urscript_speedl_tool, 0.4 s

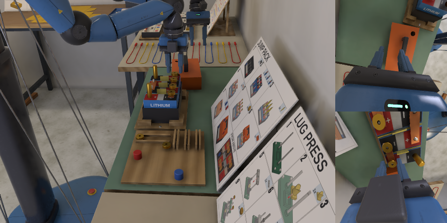R 8 436 1041, 0 100 0, -98 0 18, 33. L 110 410 1247, -1 91 -41, -100 0 3, 40. Base. Camera 570, -2 51 86, 100 4 0

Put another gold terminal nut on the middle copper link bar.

speedl(in_tool([0.217, -0.014, -0.012, 0.00, 0.01, -1.21]), a=5) # right
rq_move(158) # right
speedl(in_tool([0.000, 0.000, 0.000, 0.00, 0.00, 0.00]), a=5) # left
rq_move(145) # left
set_base([0.000, 0.000, 0.000])
